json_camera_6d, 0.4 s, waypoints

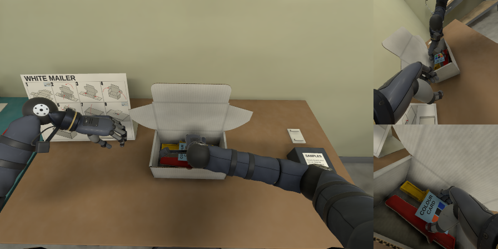R 10 114 709, -6 58 82, 2 -82 58, 60, tips 14 4 125, 21 83 126, 4 76 125, -12 81 122, -27 86 109. L -249 68 593, 16 59 79, -97 22 3, 30, tips 15 -24 125, 21 -69 125, 4 -69 125, -13 -70 122, -28 -72 109. Base. Head 0 52. Camera 1483, 0 -62 -79
{"right": {"position": [0.010, 0.114, 0.709], "rotation": [-0.998, -0.045, -0.037, 0.016, -0.817, 0.577], "gripper": 0.060, "thumb": [0.014, 0.004, 0.125], "index": [0.021, 0.083, 0.126], "middle": [0.004, 0.076, 0.125], "ring": [-0.012, 0.081, 0.122], "little": [-0.027, 0.086, 0.109]}, "left": {"position": [-0.249, 0.068, 0.593], "rotation": [0.159, 0.777, -0.610, -0.975, 0.221, 0.027], "gripper": 0.030, "thumb": [0.015, -0.024, 0.125], "index": [0.021, -0.069, 0.125], "middle": [0.004, -0.069, 0.125], "ring": [-0.013, -0.070, 0.122], "little": [-0.028, -0.072, 0.109]}, "base": [0.000, 0.000, 0.000], "head": [0.000, 0.908]}

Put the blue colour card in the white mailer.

{"right": {"position": [0.011, 0.116, 0.711], "rotation": [-0.998, -0.045, -0.035, 0.017, -0.820, 0.572], "gripper": 0.071, "thumb": [0.014, -0.003, 0.124], "index": [0.022, 0.091, 0.125], "middle": [0.004, 0.085, 0.125], "ring": [-0.012, 0.090, 0.122], "little": [-0.027, 0.092, 0.108]}, "left": {"position": [-0.248, 0.068, 0.594], "rotation": [0.159, 0.776, -0.610, -0.975, 0.221, 0.027], "gripper": 0.030, "thumb": [0.015, -0.024, 0.125], "index": [0.021, -0.069, 0.125], "middle": [0.004, -0.069, 0.125], "ring": [-0.013, -0.069, 0.122], "little": [-0.027, -0.072, 0.109]}, "base": [0.000, 0.000, 0.000], "head": [0.003, 0.905]}
